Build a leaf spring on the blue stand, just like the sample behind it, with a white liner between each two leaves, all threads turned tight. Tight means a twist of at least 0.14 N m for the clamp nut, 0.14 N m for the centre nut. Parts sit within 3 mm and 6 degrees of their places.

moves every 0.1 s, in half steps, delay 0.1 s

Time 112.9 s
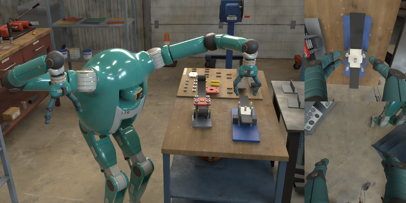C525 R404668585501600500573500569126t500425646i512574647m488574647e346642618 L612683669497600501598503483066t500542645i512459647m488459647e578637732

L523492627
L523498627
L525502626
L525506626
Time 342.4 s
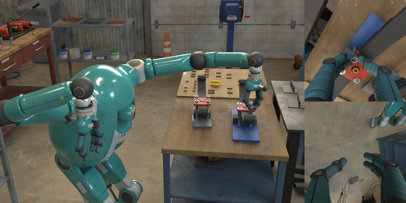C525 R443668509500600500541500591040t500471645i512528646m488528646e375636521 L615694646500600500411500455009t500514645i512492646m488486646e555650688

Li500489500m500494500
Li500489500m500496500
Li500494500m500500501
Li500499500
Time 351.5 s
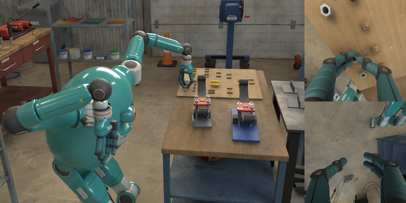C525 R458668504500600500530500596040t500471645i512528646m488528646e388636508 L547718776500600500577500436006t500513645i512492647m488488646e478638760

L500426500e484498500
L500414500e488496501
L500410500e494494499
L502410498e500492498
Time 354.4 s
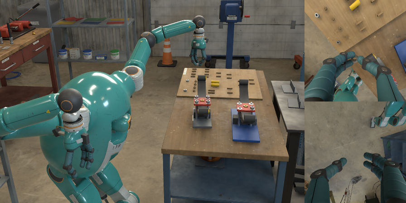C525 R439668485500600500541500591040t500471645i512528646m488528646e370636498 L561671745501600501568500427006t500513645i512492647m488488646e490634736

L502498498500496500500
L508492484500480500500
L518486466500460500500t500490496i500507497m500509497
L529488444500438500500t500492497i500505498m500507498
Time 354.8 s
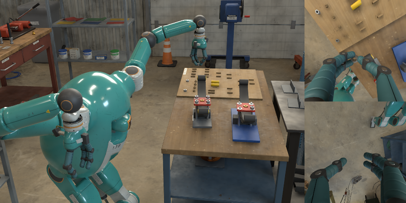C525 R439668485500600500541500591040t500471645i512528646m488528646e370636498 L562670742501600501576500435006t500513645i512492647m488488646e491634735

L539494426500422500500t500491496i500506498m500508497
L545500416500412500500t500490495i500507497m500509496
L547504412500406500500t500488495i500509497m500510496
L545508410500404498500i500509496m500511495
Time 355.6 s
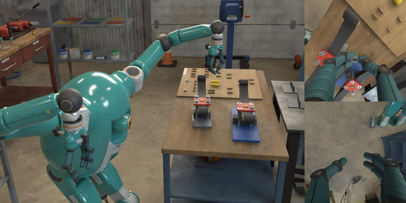C525 R439668485500600500541500591040t500471645i512528646m488528646e370636498 L581671706499600501582500557006t500513645i512492647m488489646e512636727

L545518412500404498500e558516459
L545520412500404498500
L545520412500404498500
L543526414500404498500
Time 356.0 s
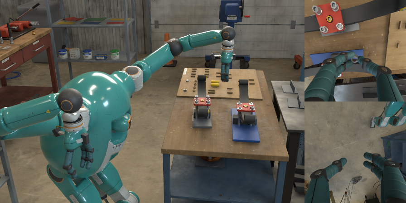C525 R439668485500600500541500591040t500471645i512528646m488528646e370636498 L591674687499600501524499597006t500513645i512492647m488489646e526640718

L543528418500406498500
L537530426498414498500
L531534436498424498500
L526536454500440498500
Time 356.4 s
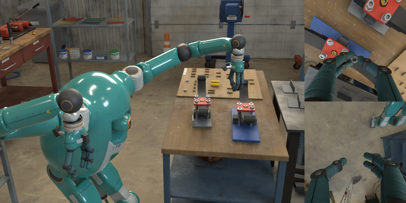C525 R439668485500600500541500591040t500471645i512528646m488528646e370636498 L600681670499600500458500591006t500513645i512492647m488489646e537644706

L518534468500456498500
L510530482500476500500t500490496i500506498m500509497
L502524492500492500500t500491496i500505498m500507497e502502498
L500514498e496494504
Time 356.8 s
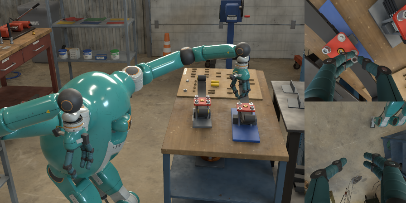C525 R439668485500600500541500591040t500471645i512528646m488528646e370636498 L603688663499600500435500576006t500513645i512491647m488489646e541647700

Le500498502
Lt500492497
hold
hold
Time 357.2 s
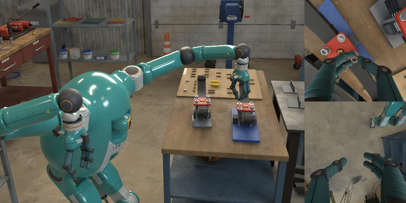C525 R439668485500600500541500591040t500471645i512528646m488528646e370636498 L603689663500600500435500576007t500513645i512491647m488488646e541647701

L500500500
hold
L502502500
L502504500
L500508500
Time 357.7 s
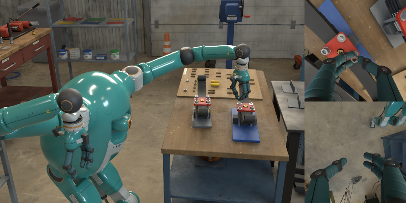C525 R439668485500600500541500591040t500471645i512528646m488528646e370636498 L603689663500600500435500576007t500513645i512491647m488488646e541647701

L500508500
L500506500
L500506500
L500508500
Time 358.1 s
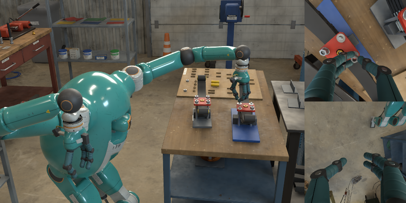C525 R439668485500600500541500591040t500471645i512528646m488528646e370636498 L603691663500600500435500576007t500513645i512491647m488488646e541647701

L500508500
L500508500
L500508500
L500506500
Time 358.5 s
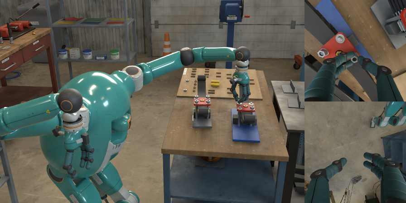C525 R439668485500600500541500591040t500471645i512528646m488528646e370636498 L603692663500600500435500576007t500513645i512491647m488489646e541648701

Lt500490496m500508497
L500500500t500488495i500506498m500510496
hold
Lt500489495
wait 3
L500500502500510500500t500491496i500505498m500508497
L500500502500524500500
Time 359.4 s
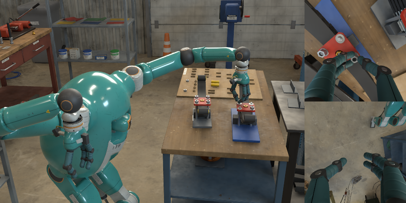C525 R439668485500600500541500591040t500471645i512528646m488528646e370636498 L603692663500600500435500576006t500513645i512491647m488489646e541648701

L500500502500546500500
L502500502500570500500
L502502502500588500500
L502502502500598500500
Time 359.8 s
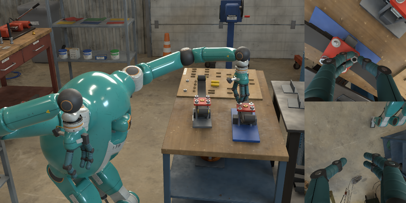C525 R439668485500600500541500591040t500471645i512528646m488528646e370636498 L603692663500600499464500593007t500513645i512491647m488488646e541648701

L502500502502604500500
L502500500502604500500t500490496i500507498m500510497
L502502500500604500500t500488495i500508497m500511496
L502502500500604500500
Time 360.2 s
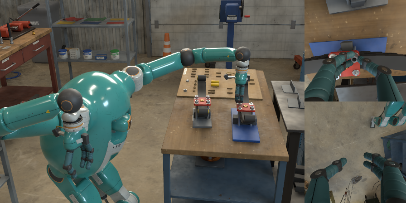C525 R439668485500600500541500591040t500471645i512528646m488528646e370636498 L604692663500600500538500592007t500513645i512491647m488488646e541649701

L502502500500604500500m500511495
L502502498500604502500
L500502498500604502500
L500500498500604500500e502496500
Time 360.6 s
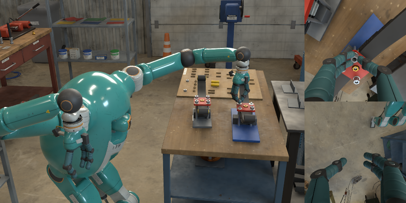C525 R439668485500600500541500591040t500471645i512528646m488528646e370636498 L604692663500600500592500538006t500513645i512491647m488489646e542650701

L500500498500604500500
L500502498500604500500
L498502498498604500500
L498500498498604500500
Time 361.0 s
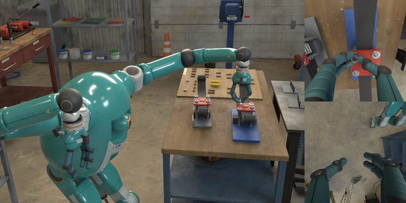C525 R439668485500600500541500591040t500471645i512528646m488528646e370636498 L604693663500600500593500462006t500513645i512491647m488489646e542650700

L498500498500604500500
L498502498500604500500
L496502498500606500500
L496500498500604502500
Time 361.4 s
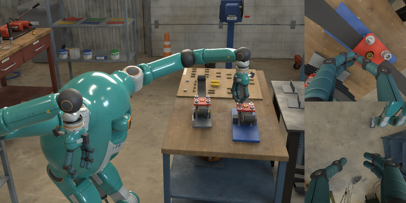C525 R439668485500600500541500591040t500471645i512528646m488528646e370636498 L604693663500600500539500408006t500513645i512491647m488489646e542650700

L496500500500604502500
L496500500500604500500e500492504
L496500500500604500500
L496500502500604502500
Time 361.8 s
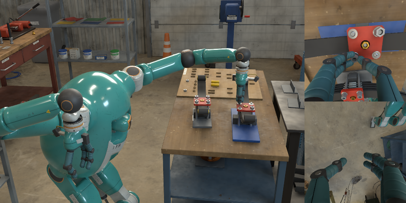C525 R439668485500600500541500591040t500471645i512528646m488528646e370636498 L604693662500600500463500407006t500513645i512491647m488489646e542650701

L496502502500604502500
L496502502498604502500
L498500504498604502500
L498500504500604500500
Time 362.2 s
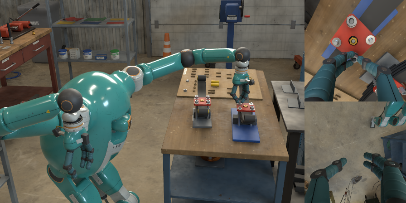C525 R439668485500600500541500591040t500471645i512528646m488528646e370636498 L603693663500600500408500461006t500513645i512491647m488489646e541650701

L498502504500604500500
L500502504500598502500
L500500502500560502500
L500500502500522500500
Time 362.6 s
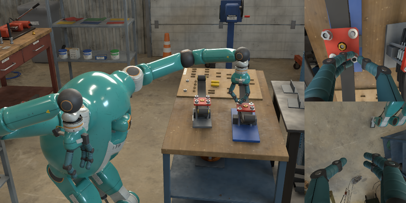C525 R439668485500600500541500591040t500471645i512528646m488528646e370636498 L603693663500600500407500536006t500513645i512491647m488489646e541651701

hold
hold
L500500502500496500500t500491496i500506498m500508497
Lt500497499i500502500m500503499
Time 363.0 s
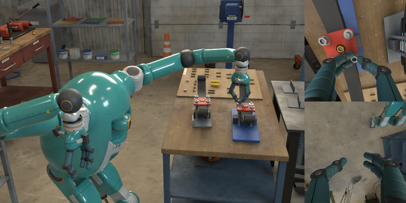C525 R439668485500600500541500591040t500471645i512528646m488528646e370636498 L603693663500600500411500545006t500513645i512491647m488489646e541651701

Lt500501500i500499500m500499500
L500500502502498500500t500502500i500498500m500498500
Lt500503500i500497500m500497500
L500500500500492500500t500504500i500496500m500496500
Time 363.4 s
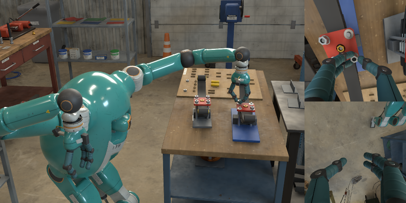C525 R439668485500600500541500591040t500471645i512528646m488528646e370636498 L603692663500600500410500543010t500514645i512489647m488487646e541651701

L500500500500454500500t500504500i500491499m500494500
L500500500500412500500t500503500i500491499m500494500
L500500498500392500500i500492499m500498500
L500500496500388500500t500501500i500498500e500492500
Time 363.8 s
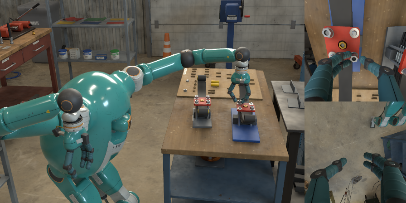C525 R439668485500600500541500591040t500471645i512528646m488528646e370636498 L603693663500600500401500510020t500519645i512482647m488481646e541651701

L500500496500388500500i500501500
L502500498500388498500
L502502500502388500500i500502500
L502500500502390500500
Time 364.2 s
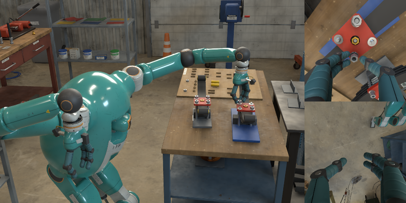C525 R439668485500600500541500591040t500471645i512528646m488528646e370636498 L603693663500600500426500432022t500519645i512480646m488481646e541650701

L502500498500390500500
L502500498500388498500
L502500500500388498500
L502500500500388500500
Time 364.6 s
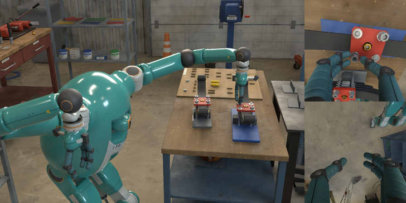C525 R439668485500600500541500591040t500471645i512528646m488528646e370636498 L604693663500600500501500400022t500520645i512481646m488481646e542650701

L502500502500388500500
L502500500500388500500e502492500
L500500502500388500500
L500498502500390500500
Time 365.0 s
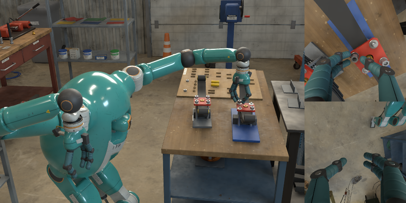C525 R439668485500600500541500591040t500471645i512528646m488528646e370636498 L604693663500600500575500434022t500520645i512481646m488481646e542650700

L500500504502390500500
L500502502502388500500
L500502502500388500500
L500500502500388500500
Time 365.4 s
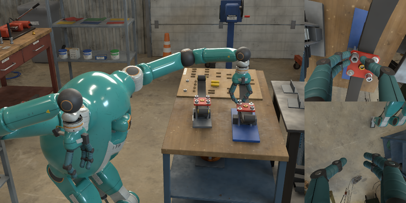C525 R439668485500600500541500591040t500471645i512528646m488528646e370636498 L604693663500600500599500512022t500520645i512481646m488481646e542649701

L500498502500388500500
L498500502500388500500
L498500502500388500500
L498500502502388500500e500494502
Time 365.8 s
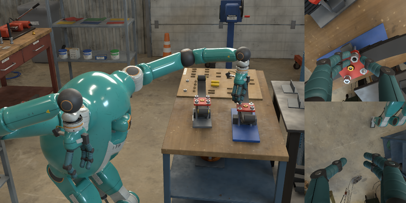C525 R439668485500600500541500591040t500471645i512528646m488528646e370636498 L604693663500600500557500582022t500520645i512481646m488481646e541649701

L498500500502390500500
L498500500500388498500
L498502500500388498500
L498498498500396500500
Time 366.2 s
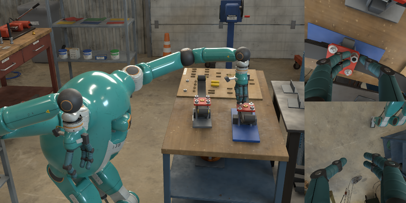C525 R439668485500600500541500591040t500471645i512528646m488528646e370635498 L603693664500600500477500597022t500520645i512481646m488481646e541649701

L500500498500436500500
L500500500500478500500
L500500500500496500500
hold
